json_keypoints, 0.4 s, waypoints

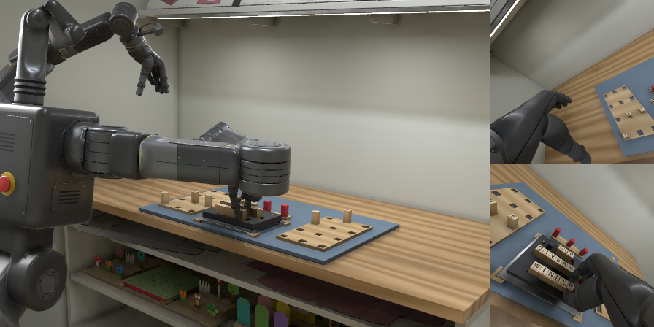R 426 -335 61, 1 0 -100, 97 -25 1, 7, tips 16 31 124, 17 60 126, 6 45 62, -10 43 56, -22 41 51. L 514 17 345, 0 0 -100, -100 0 0, 96, tips 15 12 123, 21 -106 124, 4 -106 125, -13 -107 122, -28 -104 102. Base. Camera -835 -1013 466, 87 46 -19, 47 -88 2
{"right": {"points": [424.6, -335.6, 181.2, 412.6, -332.0, 61.1, 438.6, -338.6, 61.3], "thumb": [15.6, 30.9, 124.2], "index": [16.5, 60.1, 126.1], "middle": [6.3, 45.2, 62.2], "ring": [-10.1, 43.1, 55.7], "little": [-21.8, 41.4, 50.9]}, "left": {"points": [514.6, 17.1, 464.8, 456.3, 17.2, 345.0, 572.3, 17.3, 344.6], "thumb": [15.1, 12.0, 123.1], "index": [21.1, -105.7, 124.2], "middle": [4.0, -106.2, 125.3], "ring": [-12.5, -106.9, 121.5], "little": [-28.1, -104.4, 102.2]}, "base": [0.0, 0.0, 0.000]}

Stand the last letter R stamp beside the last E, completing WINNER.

{"right": {"points": [422.5, -335.7, 190.6, 406.0, -331.0, 70.5, 441.1, -340.0, 70.8], "thumb": [15.5, 24.6, 124.2], "index": [15.3, 67.7, 125.4], "middle": [6.3, 44.2, 66.2], "ring": [-10.1, 41.6, 59.7], "little": [-21.8, 40.9, 53.4]}, "left": {"points": [514.5, 17.4, 465.0, 456.2, 17.4, 345.2, 572.2, 17.4, 344.9]}}
